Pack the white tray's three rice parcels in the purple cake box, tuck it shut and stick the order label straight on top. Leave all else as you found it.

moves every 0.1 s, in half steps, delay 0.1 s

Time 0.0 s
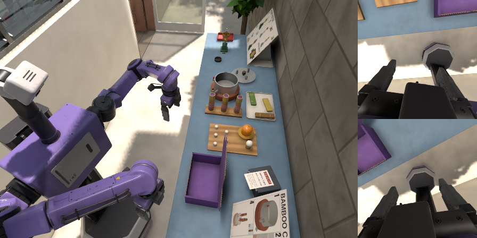C551 R468692312500600500454500411094e391631278 L482695421500600500454500411094e437675482

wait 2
R503500501499502498500
R507500501497504495500
R513500502497506490500
R518500504496508484500
R523498508496510480500e495502491
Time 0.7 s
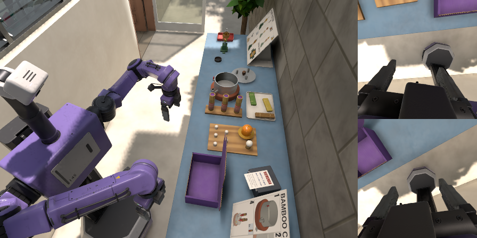C551 R469693312502600499452500412094e391630278 L482695421500600500454500411094e437675482

R528496510495512473500e497504490
R535492515497514468500e496504488
R541488521499516464500e494502489
R549482528504516457500e495502487
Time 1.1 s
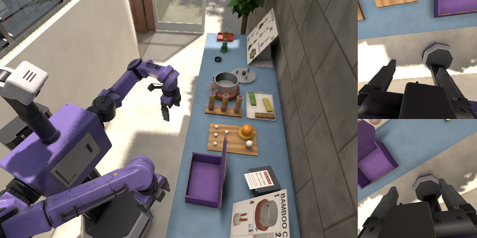C551 R473692313516599496447505415094e391631277 L482695421500600500454500411094e437675482

R555476532513518452500e491506480
R563470532526518447500e489512470
R567466532539518445500e488518461
R569460531550518444500e486524453
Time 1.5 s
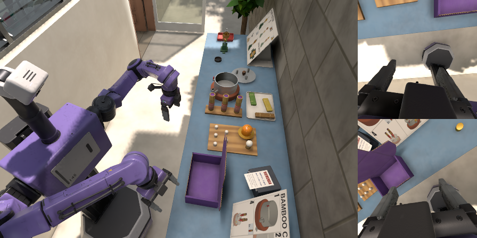C551 R482689318540592498442523422094e390632274 L482695421500600500454500411094e437675482

R565450533559516446500e484528449
R556438538569512447500e481530447
R543424543577508450500e478534446
R527410547584502453500e475536445
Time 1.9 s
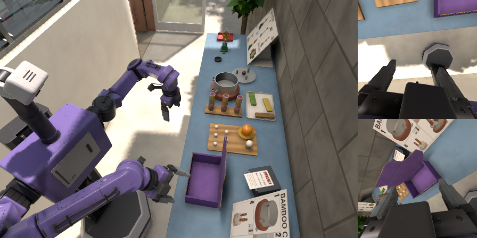C551 R493681324566573518448561440094e388635267 L482695421500600500454500411094e437675482

R508398550590496457500e473540444
R487388548597488460500e471540445
R465382546599478465500e468544444
R440378541599468470500e466544445
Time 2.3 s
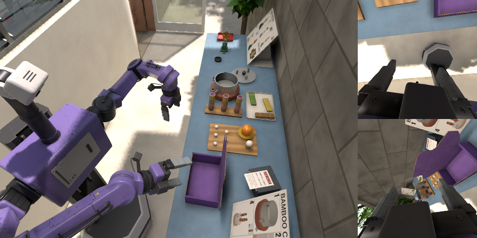C551 R496666332580538546468592479094e383641258 L482695421500600500454500411094e437675482

R414378534598456475500e464546449
R382380529590446477500e460550451
R335392535576430473500e456554451
R277406546556416461500e446560449
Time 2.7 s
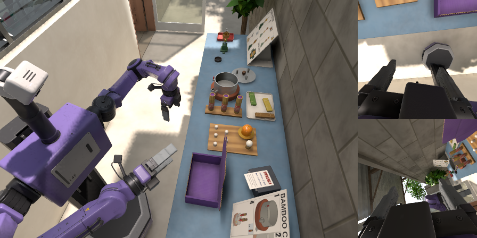C551 R484646338571494571482595527094e378648250 L482695421500600500454500411094e437675482

R217428551538406444500e437562450
R163454552518400427500e434564456
R145486548495398410500e437542466
R175518541466404393500e457504487
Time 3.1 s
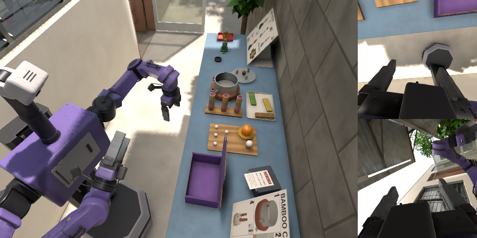C551 R443632346524460588488589544094e367658241 L482695421500600500454500411094e437675482

R237558529439416381500e479466507
R308594509417428374500
R376622484405438376500
R437630454395450384500
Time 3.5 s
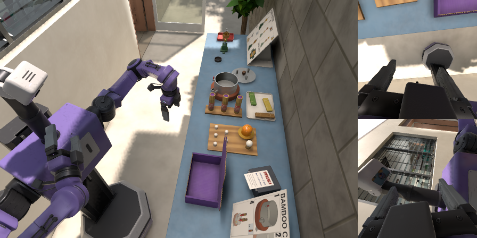C551 R396638351461491592530593522094e361656240 L482695421500600500454500411094e437675482

R487622428394462394500e491428534
R520602406396476406500e486442530
R537580390404488426500e481462519
R539562382416498445500e477482508
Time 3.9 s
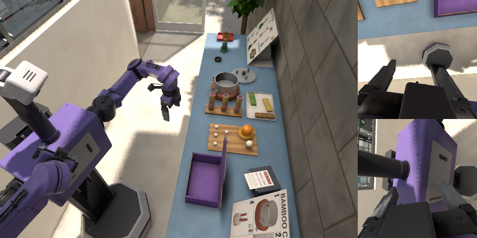C551 R389658342459565564578561489094e359645245 L482695421500600500454500411094e437675482

R534550380428506459500e474498498
R530538387437510468500e476506493
R528528395447514472500e476508493
R526518409453514475500e480508492
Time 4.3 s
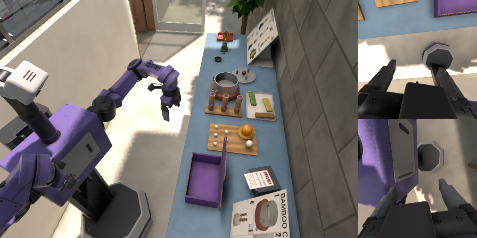C551 R395668323481594529590528468094e355643246 L482695421500600500454500411094e437675482

R522512422461512478500e484508495
R519506438468510483500e486506496
R515504451476508485500e489504497
R511502465484506491500e494504497
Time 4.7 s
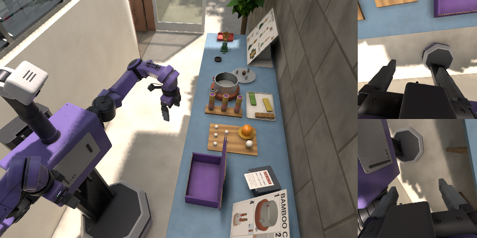C551 R399670310495600508590508457094e352645244 L482695421500600500454500411094e437675482

R507500478490504494500
hold
hold
hold
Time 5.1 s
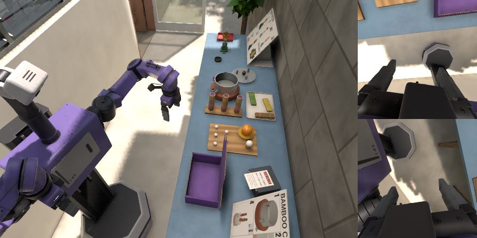C551 R400671305500600500589500454094e351646244 L482695421500600500454500411094e437675482

hold
B500500503
B501500509
B502500517
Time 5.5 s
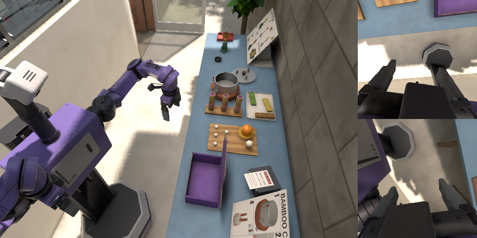C551 R400670305500600500589500454094e351645244 L482695421500600500454500411094e437675482

B503500525
L501500502 B504500532
R501500502 B505500539
B505500546
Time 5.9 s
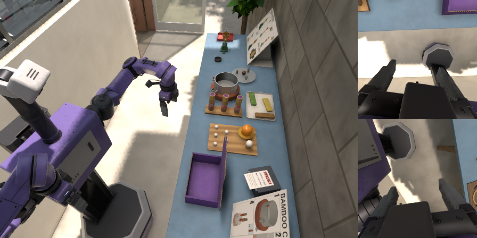C551 R407670308500600500592500462094e361645243 L479695430500600500461500408094e430675486

L498500501 B506500552
B507500557
B508500563
L501500502 B508501568
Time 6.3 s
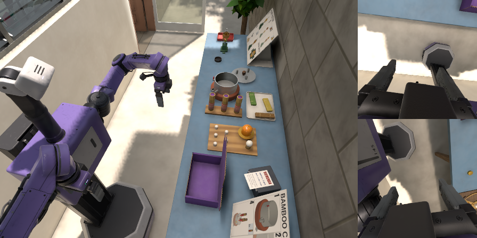C551 R418670315500600500597500476094e382645244 L470695447500600500476500403094e414675495

B508501573
R501500502 B509501576
B510501579
L498500501 B510501581
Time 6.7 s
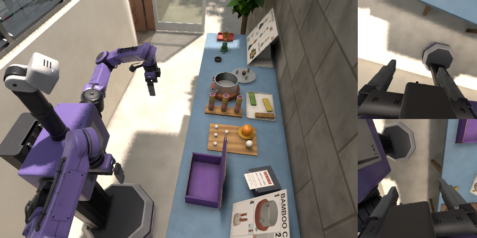C551 R432670327500600500600500498094e411645250 L454695467500600500498500400094e390675502

B510501584
B510501585
B510501586
B510501586
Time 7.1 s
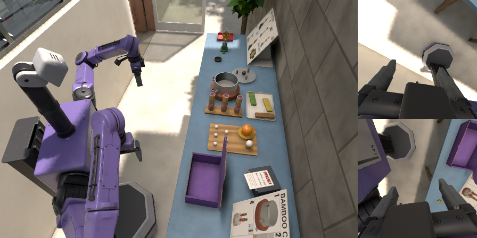C551 R445671345500600500597500523094e443645264 L432695486500600500523500403094e361675503

B510501586
B510501585
B510501583
B510501580
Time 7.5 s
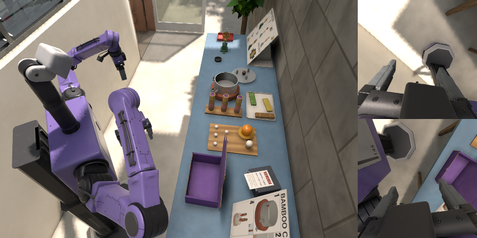C551 R453671366500600500589500546094e471645287 L404695499500600500546500411094e331675498

B509501577
B509501573
B508501569
B507501564
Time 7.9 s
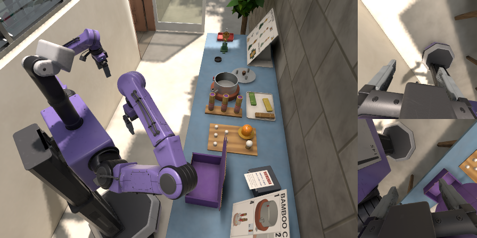C551 R455671385500600500576500565094e491645313 L378695504500600500565500424094e307675486

L502500499 B507501559
B507501554
B506501548
R502500499 B504501541
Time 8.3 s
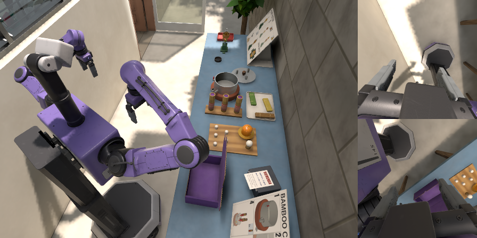C551 R454671400500600500564500577094e502645336 L358695504500600500577500436094e290675474

B503501533
B503501527
L502498499 B503501520
R502500499 B501500513
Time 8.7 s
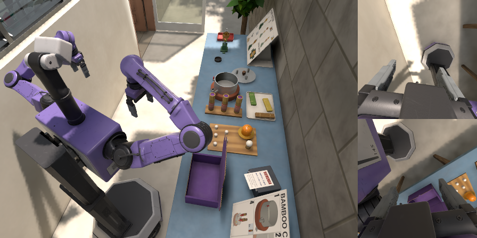C551 R452670407500600500556500583094e507645350 L347695502500600500583500444094e281675465

R502500499 B501500505
L502500499 B506500501
B515500499
B526500498
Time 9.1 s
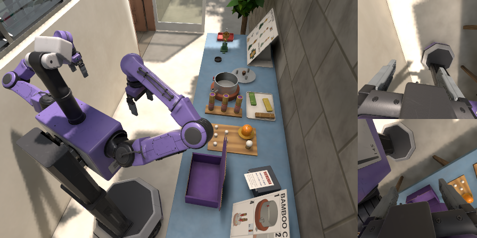C551 R452670409500600500555500584094e508645354 L346694503500600500584500445094e280675464

B537500497
B547500496
B554500496
B560500496
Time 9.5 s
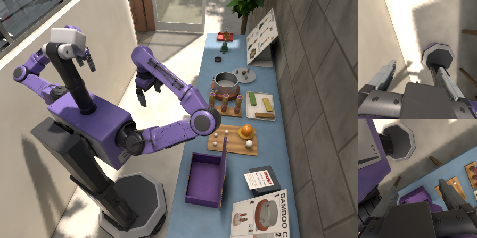C551 R462670424500600500555500584094e516645366 L355695517500600500584500445094e288675476

B565500497
B569500497
B570500497
B568499497
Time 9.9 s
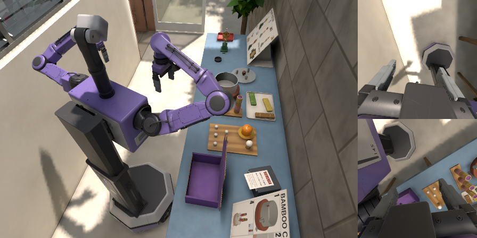C551 R477670447500600500555500583094e531645388 L371695541500600500583500445094e303675499

B565499498
B560499499
B553500500
B545500500
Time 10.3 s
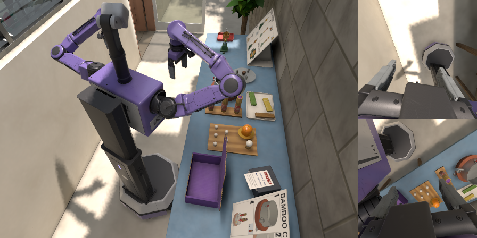C551 R493671469500600500556500583094e546645411 L387695563500600500583500444094e319675523

B536500500
B526500499
B515500500
B505500499
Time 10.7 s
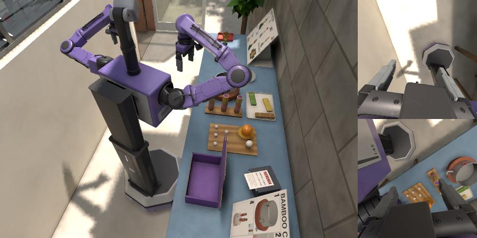C551 R500671481500600500556501583094e555645424 L395695575500600500583500444094e328675536

B500500496
B499500490
B499500482
B500500474
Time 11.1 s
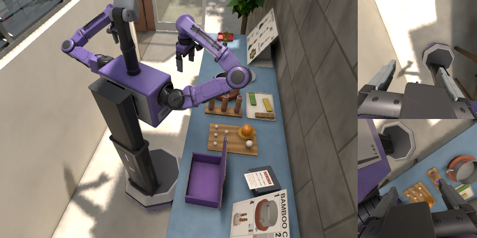C551 R501670479500600500558500582094e555645423 L397695576500600500582500442094e330675539

B500500467
B500500460
L502498499 B500500454
B500500448
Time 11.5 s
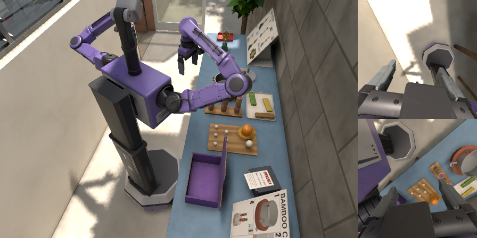C551 R504670472500600500566500575094e552645411 L411695579500600500575500434094e339675548

R501500497 B500500442
B500500437
R501500497 L502500499 B500500432
B500500428
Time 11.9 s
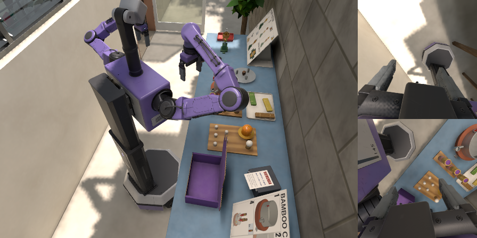C551 R507670458500600500578500563094e544646391 L434695580500600500563500422094e357675562

B500500424
B500500421
B500500418
B501500416
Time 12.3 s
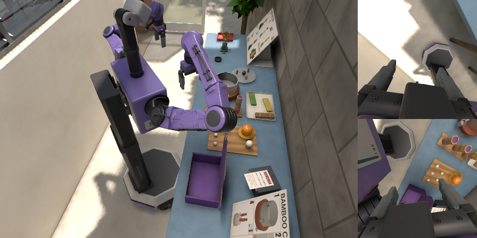C551 R507670441500600500590500544094e529646368 L464695576500600500544500410094e384675575

B501500414
B500500413
B500500413
L499498498 B500500413
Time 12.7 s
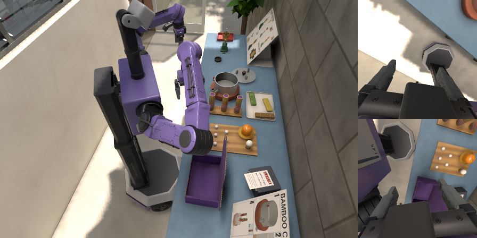C551 R503671422500600500598500520094e506646346 L495695564500600500520500402094e417675583

B500500413
B500500415
B500500417
B500500419
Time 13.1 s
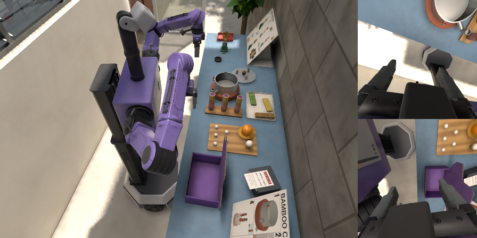C551 R494670405500600500600500495094e477646331 L521695544500600500495500400094e451675582

B500500422
B501500426
B501500430
B500500435
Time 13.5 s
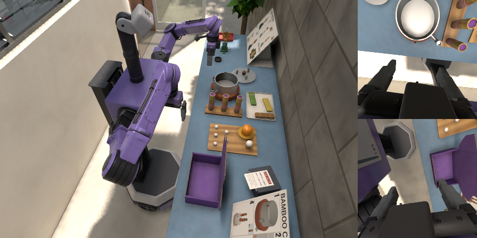C551 R482670392500600500596500472094e449646323 L540694521500600500472500404094e481675574

B500500440
L496500502 B500500445
B500500451
B500500457
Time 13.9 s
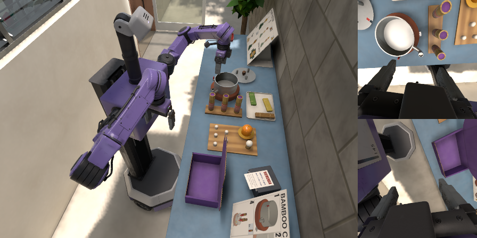C551 R472670384500600500590500456094e426646322 L551695501500600500456500410094e503675563

B500500464
L501500502 B500500470
R501500502 B500500477
B500500484
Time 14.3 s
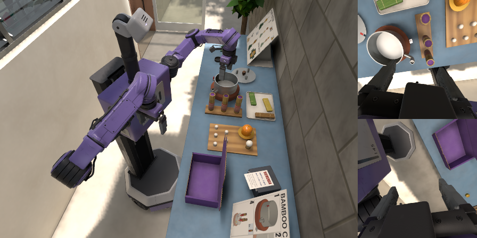C551 R465670380500600500585500447094e412646323 L556695489500600500447500415094e515675555

L499500503 B500500491
hold
hold
hold
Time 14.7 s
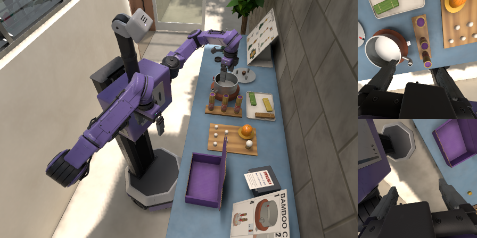C551 R463671380500600500584500445094e408645324 L557695486500600500445500416094e518675552

hold
L522516507500512500500
L545532512500524500494
L568548521500536500500
L580556523500542500495
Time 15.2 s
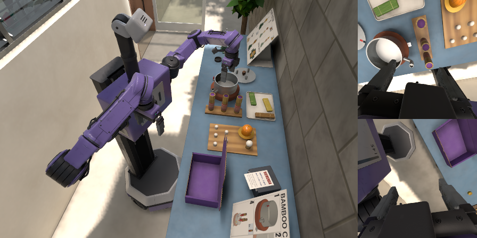C551 R463670380500600500584500445094e408645324 L559697487500600500441500419090e518675552

L587560526500546500500
L588562526499546498497
L590564525501546497500
L590564525501546497497
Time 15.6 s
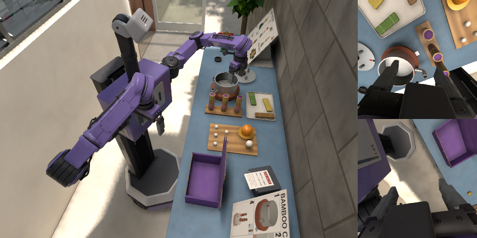C551 R463670380500600500584500445094e408645324 L573706491499600500423499436082e520677551

L590564525501548497500
L590562525501548497496
L590562525499548498500
L590564525499548498497
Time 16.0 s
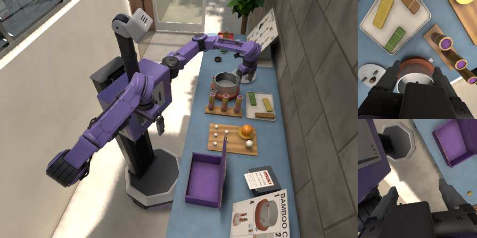C551 R463670380500600500584500445094e408645324 L588716495499600500409499458075e525679547

L588564526499548498500
L586562525501546497500
L576560523501544497500
L563560521501540497500
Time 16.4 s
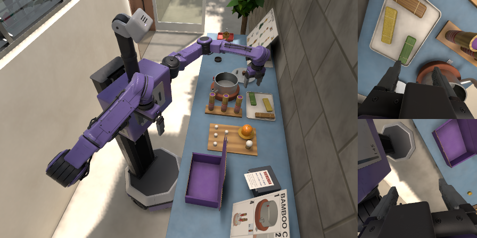C551 R463670380500600500584500445094e408645324 L602727499499600500401499484072e531682542

L543560513501536497500
L524556507501528497497
L511540503501518497497
L504522500499510498500
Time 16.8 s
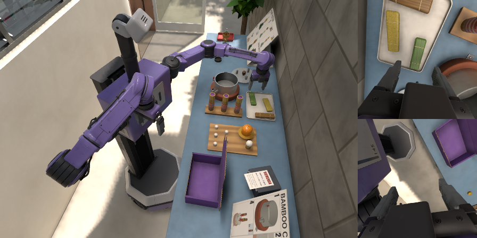C551 R463670380500600500584500445094e408645324 L610736502499600500400499505069e535684538

hold
hold
hold
hold
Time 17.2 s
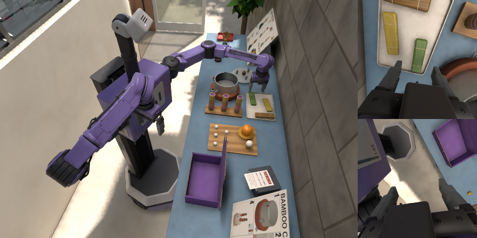C551 R463670380500600500584500445094e408645324 L611739502500600500400500510069e535685537

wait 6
L499518498500498500479
L497538499
L496558497500496500500
L497566499
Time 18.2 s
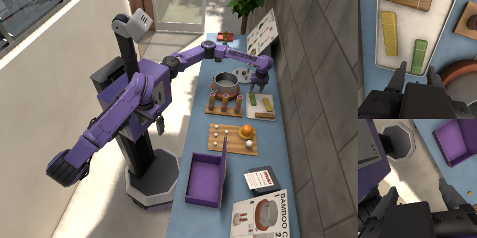C551 R463670380500600500584500445094e408645324 L611743502500600500400500509048e535685537

L497568499
L498564501
L497556499
L498548501
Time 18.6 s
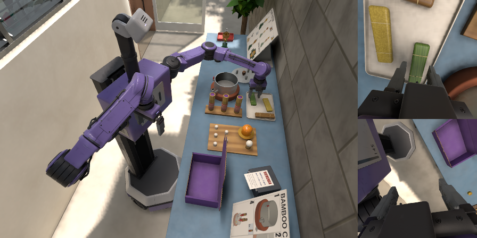C551 R463670380500600500584500445094e408645324 L610754501500600500400500508048e535687537

L500532500
hold
hold
L500500500502500499483
